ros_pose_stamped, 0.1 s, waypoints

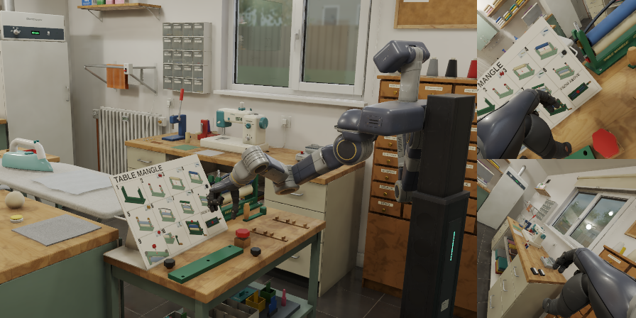R 461 -421 280, 55 -20 -81, 76 -28 59, 56, tips 15 11 125, 23 82 126, 7 82 125, -10 40 66, -22 39 60. L 353 516 125, 8 3 -100, -97 -21 -8, 66, tips 15 -6 125, 24 -88 126, 6 -87 126, -10 -40 66, -21 -40 59. Base. Camera -821 1450 644, 74 -63 -22, -64 -77 3
right_pose: {position: {x: 0.4611, y: -0.4209, z: 0.2800}, orientation: {x: 0.780, y: 0.545, z: 0.176, w: 0.252}}
right_gripper: {position: 0.0562}
right_thumb: {thumb_x: 0.0148, thumb_y: 0.0111, thumb_z: 0.1246}
right_index: {index_x: 0.0234, index_y: 0.0823, index_z: 0.1256}
right_middle: {middle_x: 0.0067, middle_y: 0.0824, middle_z: 0.1252}
right_ring: {ring_x: -0.0099, ring_y: 0.0397, ring_z: 0.0656}
right_little: {little_x: -0.0215, little_y: 0.0392, little_z: 0.0597}
left_pose: {position: {x: 0.3528, y: 0.5156, z: 0.1251}, orientation: {x: -0.777, y: 0.628, z: -0.022, w: 0.035}}
left_gripper: {position: 0.0663}
left_thumb: {thumb_x: 0.0148, thumb_y: -0.0063, thumb_z: 0.1245}
left_index: {index_x: 0.0240, index_y: -0.0876, index_z: 0.1257}
left_middle: {middle_x: 0.0065, middle_y: -0.0875, middle_z: 0.1257}
left_ring: {ring_x: -0.0098, ring_y: -0.0404, ring_z: 0.0662}
left_little: {little_x: -0.0209, little_y: -0.0395, little_z: 0.0594}
base: {forward: 0.0000, left: 0.0000, turn_left: 0.000}

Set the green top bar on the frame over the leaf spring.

right_pose: {position: {x: 0.4611, y: -0.4211, z: 0.2799}, orientation: {x: 0.781, y: 0.543, z: 0.176, w: 0.251}}
right_thumb: {thumb_x: 0.0148, thumb_y: 0.0112, thumb_z: 0.1246}
right_index: {index_x: 0.0234, index_y: 0.0824, index_z: 0.1257}
right_ring: {ring_x: -0.0099, ring_y: 0.0396, ring_z: 0.0655}
right_little: {little_x: -0.0208, little_y: 0.0391, little_z: 0.0593}
left_pose: {position: {x: 0.3242, y: 0.5576, z: 0.1035}, orientation: {x: -0.787, y: 0.614, z: -0.031, w: 0.057}}
left_gripper: {position: 0.0655}
left_thumb: {thumb_x: 0.0149, thumb_y: -0.0061, thumb_z: 0.1245}
left_index: {index_x: 0.0239, index_y: -0.0878, index_z: 0.1257}
left_middle: {middle_x: 0.0065, middle_y: -0.0877, middle_z: 0.1257}
left_ring: {ring_x: -0.0098, ring_y: -0.0404, ring_z: 0.0656}
left_little: {little_x: -0.0209, little_y: -0.0398, little_z: 0.0593}
base: {forward: -0.0003, left: 0.0007, turn_left: 0.000}
